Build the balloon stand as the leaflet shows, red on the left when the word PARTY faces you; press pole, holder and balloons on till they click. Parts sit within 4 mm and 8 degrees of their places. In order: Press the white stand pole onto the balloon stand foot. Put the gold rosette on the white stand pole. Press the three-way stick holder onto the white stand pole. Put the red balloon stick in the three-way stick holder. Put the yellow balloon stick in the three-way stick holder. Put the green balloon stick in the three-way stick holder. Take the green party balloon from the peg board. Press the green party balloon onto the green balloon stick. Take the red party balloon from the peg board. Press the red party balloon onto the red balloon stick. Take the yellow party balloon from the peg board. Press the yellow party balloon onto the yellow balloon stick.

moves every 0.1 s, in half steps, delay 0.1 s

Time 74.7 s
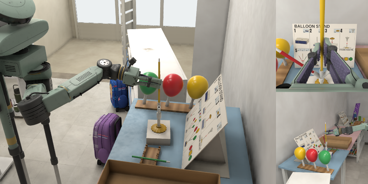C529 R519646537596519481480500402006e401643481

R500512500e500500500
R500512500e500502500
R500512500
R500510500
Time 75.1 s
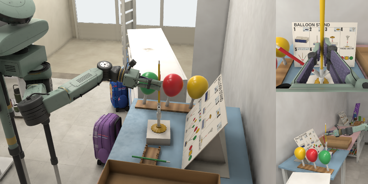C529 R519648537596519481480500402006e401644481

R500510500
R500510500
R500512500
R500512500
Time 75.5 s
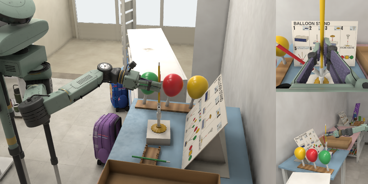C529 R519651537596519481480500402006e402645480

R500512500
R500510500
R500508500
hold
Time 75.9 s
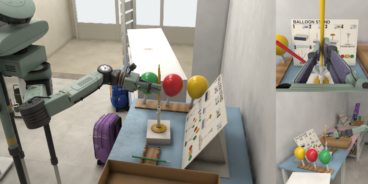C529 R519652537596519481480500402006e402647480

hold
R500504500500500500518
hold
hold
hold
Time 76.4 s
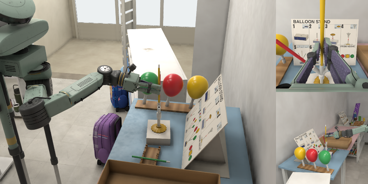C529 R519653537596519481480500402012e402647480

hold
hold
hold
hold
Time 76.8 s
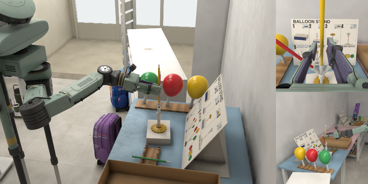C529 R519653537596519481480500402024e402647480

hold
hold
R482496504
R462494505501500504500e476486498
